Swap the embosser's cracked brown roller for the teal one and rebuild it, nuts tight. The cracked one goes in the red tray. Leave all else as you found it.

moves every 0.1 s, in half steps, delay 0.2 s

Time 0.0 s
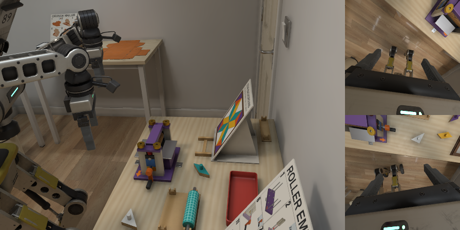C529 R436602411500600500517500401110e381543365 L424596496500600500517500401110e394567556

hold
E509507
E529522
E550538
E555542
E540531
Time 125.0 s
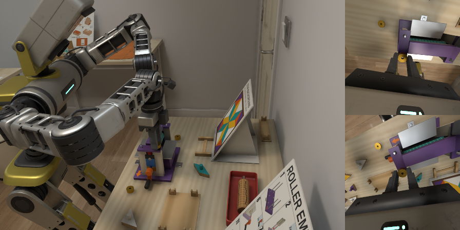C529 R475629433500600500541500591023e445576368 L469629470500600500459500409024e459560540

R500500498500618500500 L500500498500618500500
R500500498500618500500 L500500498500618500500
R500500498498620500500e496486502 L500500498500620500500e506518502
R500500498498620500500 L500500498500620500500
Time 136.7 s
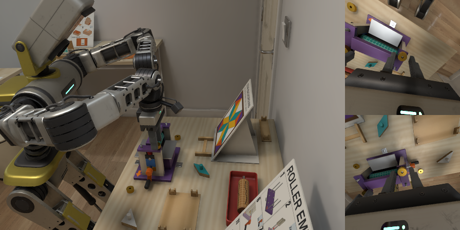C529 R475627433500600500480500402036e443568369 L469627470500600500494500600036e463573542

R442506465500420500500 L550504541500436500500e490498533
R423520454500400500500 L565520554500422500500e490508537
R421536455498392500500 L567536558500412500500e490516539
R432550460498392502500 L561552555500406500500e494522530
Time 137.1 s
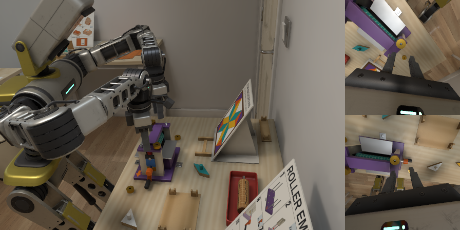C529 R464627426501600501537500407036e434570360 L479627479500600500450500586036e460572548

R450566471498396502500 L546568541500408500500e499528518
R467572482500404502500 L530574526502418500500e502530508
R483560491500426500500 L515560513502440500500
R494540496500452500500 L506540504500462498500
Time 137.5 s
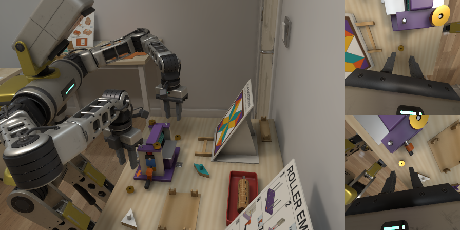C529 R453638420500600500588500452036e428576353 L489638487499600500409499543036e460576553

R498520498500478500500 L502518500500482498500
R500506500500494500500
hold
R500500500
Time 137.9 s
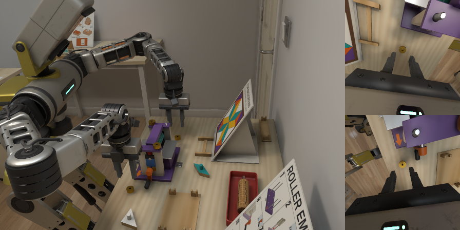C529 R451646419500600500598500481036e427581352 L491646488500600500402500519036e460580553

R500502500 L500502500
R500516500 L500516500
R500534500 L498534500
R500548500 L500548500
R500554500 L500554500
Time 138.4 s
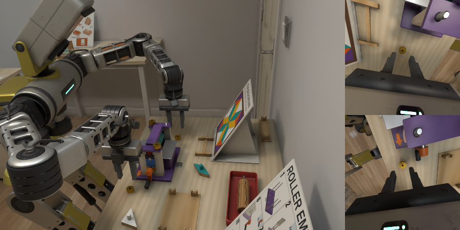C529 R451649419500600500598500481036e428583352 L490649489500600500402500519036e461582553

R500546500 L500546502
R500532500 L498534500
R500516500 L500518500
R500504500500500500464 L500506500500500500464
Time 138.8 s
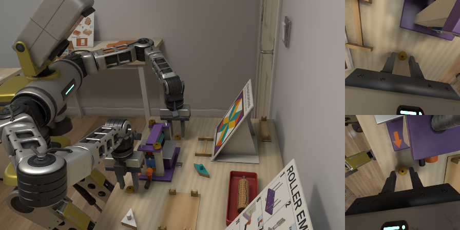C529 R451659419500600500598500481036e429587352 L490659489500600500402500519036e461587552

R500500500
hold
hold
R500496500 L500496500
R500482500 L500480500e498482502
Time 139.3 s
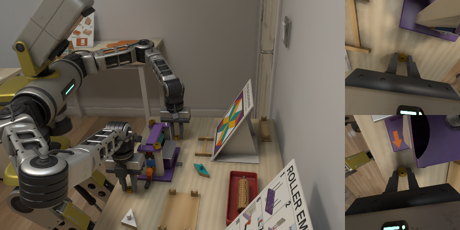C529 R451660419500600500598500481024e430588352 L490660489500600500402500519024e461588552

R500462500500494500500e496474498 L500460500500494500500
R500434500500462500500 L500434500500464500500
R502412502500428500500 L500412498500430500500
R504402506500406500500 L497400490500406500500
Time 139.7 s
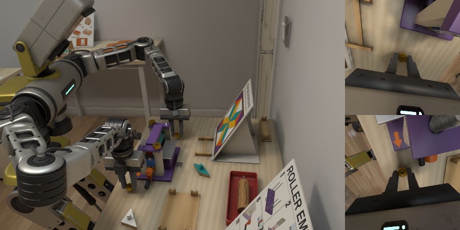C529 R451656419500600500598500482024e429585352 L490656489500600500402500518024e461584553

R511400513500396500500 L493398480500396500500e493444488
R522412531500392500500 L484410461500392502500e498442468
R531426548498392500500 L477426441500390502500e501448454
R542448562498396500500 L472450426500394500500e506458440
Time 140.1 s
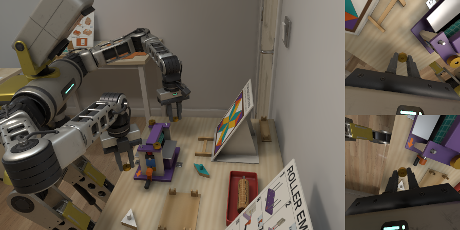C529 R453635420500600500589500546024e428577353 L490635487501600500411500455024e460574552

R544470564500406500500 L470472424500406500500e506466438
R531494546502428500500 L477494443500430500500
R517508525502454500500 L488508471498454500500
R507510510502478500500 L495508488498476500500
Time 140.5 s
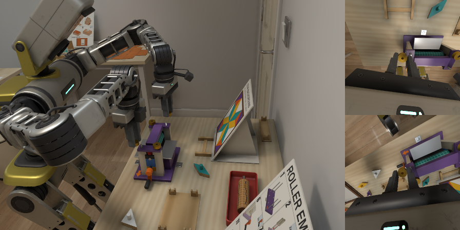C529 R461623434500600499526501597024e441571366 L483623470500600501473501404024e461563538

R502504504
hold
hold
R500510500 L500510500
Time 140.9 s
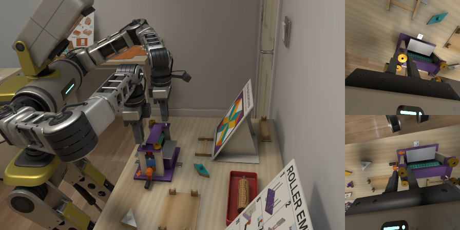C529 R463624436500600500511500599024e442572367 L482624468500600500489500401024e461563537

R500520500 L500520500
R502522500 L500524500
R500518500 L500518500
R500510500 L500510500
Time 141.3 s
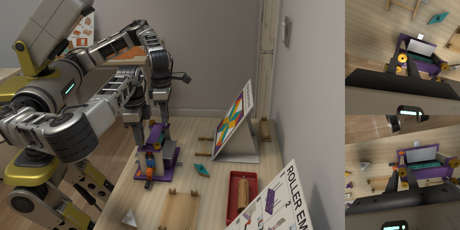C529 R463626436500600500511500599024e443574367 L482626468500600500489500401024e461564537

R500504500500508498500e498492502 L500504500500508500500
R500504500500550500500e498488504 L500504500500550500500
R500504500500594500500 L500504500500594500500
R500504500500614500500 L500502500500614500500e504516504
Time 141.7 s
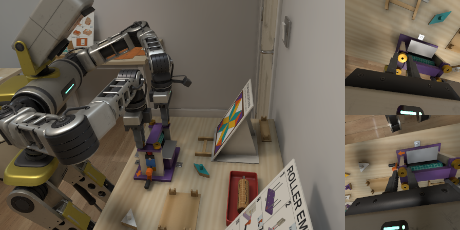C529 R463628436500600500514500599024e443574367 L482629468500600500486500401024e462566537

R500504500500620500500 L500502500500620500500
R500504500500620500500e496484502 L500502500500620500500e504516502
R500504500500620500500 L500502500500620500500
R500504500500620500500 L500502500500620500500e504514500
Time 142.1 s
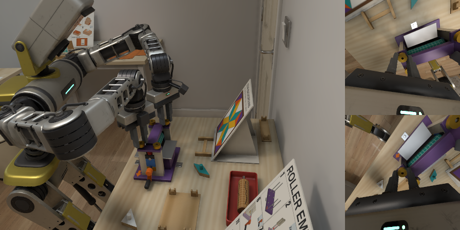C529 R463628436500600500579500561024e442572367 L482629468500600500421500439024e463569537

R500504500500620500500 L500502500500618500500
R500504500500620500500e496482504 L498502500500618500500
R500504500500620500500 L498502500500620500500
R500504500500620500500e494482504 L498502500500620500500e504512500
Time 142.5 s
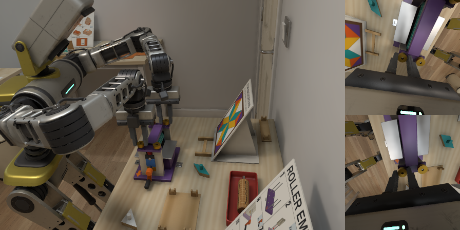C529 R463628436500600500594500466024e441567368 L482629468500600500406500534024e464573538

R500504500500620500500 L498502500500618500500
R502504500500620500500 L498502500500618500500e502510500
R502504500500620500500 L498502500500620500500
R502504500500620500500e494478506 L498502500500620500500
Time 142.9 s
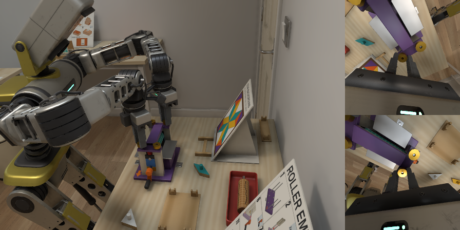C529 R463628436500600500533500406024e440563368 L482629468500600500468500595024e464576538

R502504500500620500500 L498502500500618502500
R502504500500622500500 L498502500500618502500e502510498
R502504500500614500500 L498502500500612500500
R502504500500570500500 L498502500500570500500
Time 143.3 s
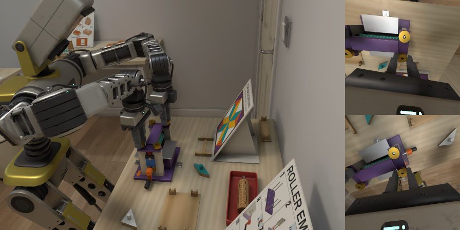C529 R463628436500600500457500410024e439560369 L482629468500600500544500590024e465578538

R502502500500526500500
L498502500500504502500
hold
hold
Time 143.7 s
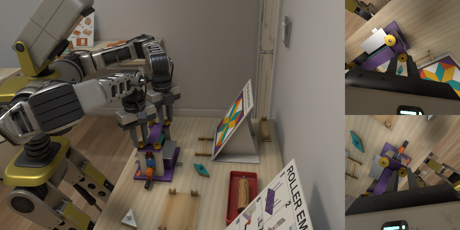C529 R463629436500600500417500444024e438558370 L482629468501600500583500556024e465579538

R500504500500476500515e500498500 L498502500500474500514
R500504500500446500510 L498502500500446500510
R500502500500416500500 L500502500500416502500e498488500
R500498500500394500500 L502500500500392502500
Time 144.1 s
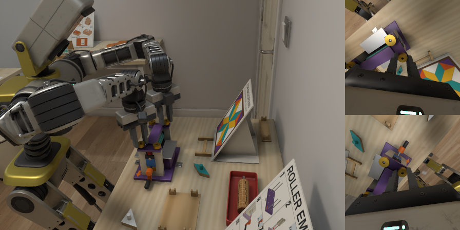C529 R463629436500600500421500439036e438558370 L482629468501600500580500561032e465579538

R502500498500384500500e506518494 L502500500500382500500
R502500500500382500500 L500500500500382500500
R500500500500382500500 L500500500500382500500e498486498
R500500500500382500500 L500500500500382500500
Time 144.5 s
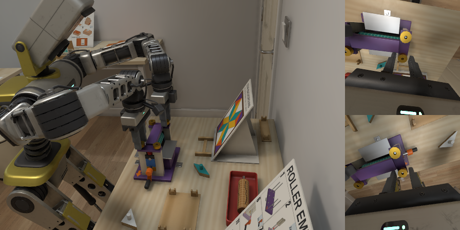C529 R463629436500600500482500402034e439562369 L482629468500600500518500598034e464577538

R500500500500382500500e504514496 L500498500500382500500
R500500500500382500500 L500500500500380502500
R500500500500380500500 L500500500500380502500e496482500
R500500500500380500500 L500500500502382500500
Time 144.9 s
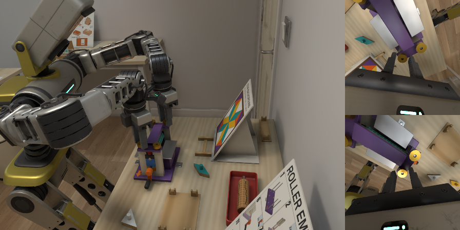C529 R463629436500600500565500424034e441566368 L482629468500600500435500576034e464575538

R500500500500382500500e502510496 L500498500500382500500
R500500500500382500500 L500500500500382500500
R500500500500382500500 L500500502500382500500e496484498
R500500500500382500500 L500500500500382500500
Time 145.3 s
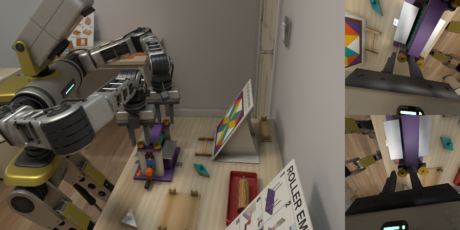C529 R463629436500600500600500503034e442569367 L482629468500600500400500497034e463571537

R500500500500382500500e502512498 L500498500500380500500e496480496
R500500500500386500500 L500500500500384500500
R500500500500406500500 L500500500500406500500
R500500500500432500466 L500502500500434500466
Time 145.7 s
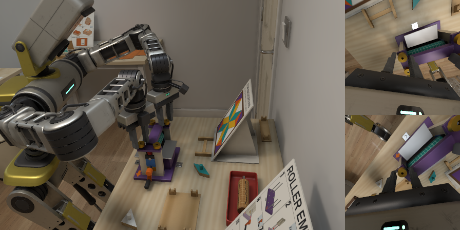C529 R463629436500600500552500586034e443573367 L482629468500600500449500414034e462567537

R500500500500462500500 L500500498500464500500
L500498500500488500500
hold
R500500500500510500500 L500498500500508500500e498494500
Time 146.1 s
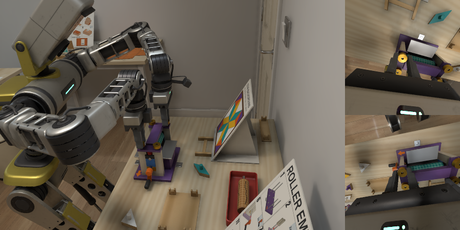C529 R463629436500600500512500599024e443575367 L482629468500600500488500401024e462566537

R500500500500550500500e496488500 L500498500500550500500e500502502
R500500500500594500500 L500498500500594500500
R500500500500614500500 L500498500500614500500e504516504
R500500500500618500500 L500498500500618500500
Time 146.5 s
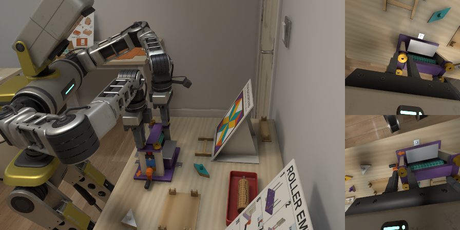C529 R463629436500600500527500596024e443574367 L482629468500600500474500404024e462566537

R500500500500620500500e496482502 L500498500500620500500
R500500500500620500500 L500498500500620500500
R500500502500618500500 L500498500500618500500e502512504
R500500502500618500500 L500498500500618500500
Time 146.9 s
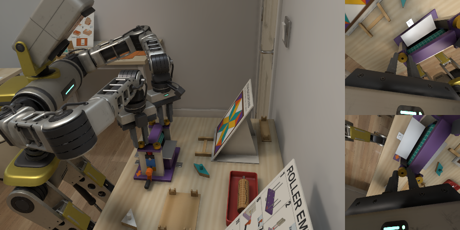C529 R463629436500600500595500531024e442570367 L482629468500600500405500469024e463571538

R500500502500618500500e496480506 L498498500500618500500
R500500502500618500500 L498498500500618500500
R502500502500620500500 L498498500500620500500e502508500
R502500502500620500500 L498498500500620500500
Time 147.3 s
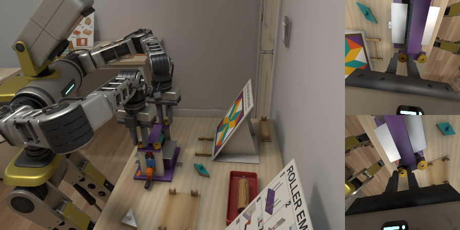C529 R463629436499600500584501446024e441566368 L482629468500600500416500554024e464575538

R502500500500618500500e494480504 L498498500500618500500
R502500500500618498500 L498498500500618500500
R502500500498620498500 L498498500500620500500e502510498
R502500500498620500500 L498498500500620500500
